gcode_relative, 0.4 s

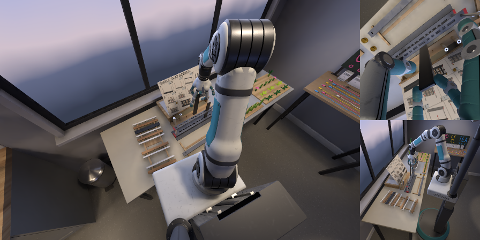R 507 -207 376, 0 0 -100, 99 16 0, 41, tips 0 -23 142, 89 -29 145, 22 22 145, -22 22 145, -89 -29 145. Base. Camera 7 157 1015, 50 -22 -83, -41 -91 0

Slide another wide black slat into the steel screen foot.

G91 G1 X-0.6 Y0.9 Z-0.9 A0.0 B0.0 C0.0 S26.2
